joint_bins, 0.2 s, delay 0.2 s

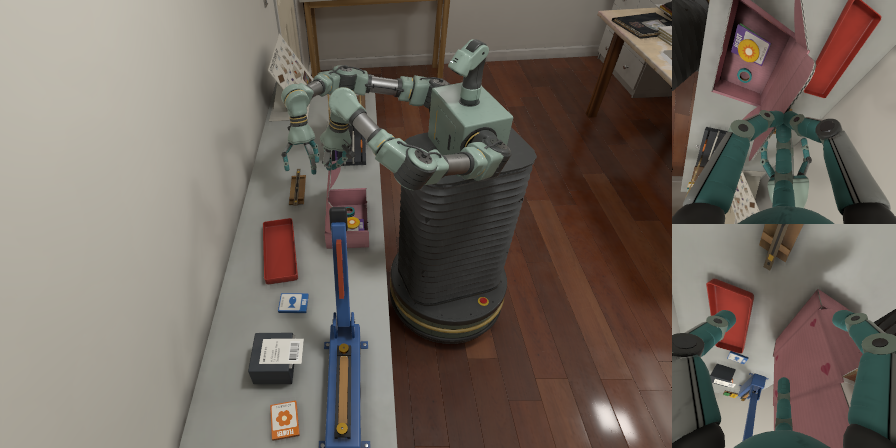R joints 104 18 -89 63 -103 106 29, 603 -51 205, 2 30 -96, -97 24 6, 118, tips 0 -67 147, 58 34 147, -58 33 147. L joints 112 26 -79 86 -121 124 64, 540 103 300, 20 -12 -97, 71 71 5, 0, tips 0 7 147, 6 -4 147, -6 -4 146. Torso joints 264. Base. Camera 747 1263 1175, -13 -71 -69, -97 24 -7

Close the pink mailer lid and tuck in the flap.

128 128 128 127 128 128 128 214 128 128 128 128 128 128 128 128 128 122 136 134 150 122 121 142 0 128 126 128 126 130 126 130 129 126 128 128 128 128
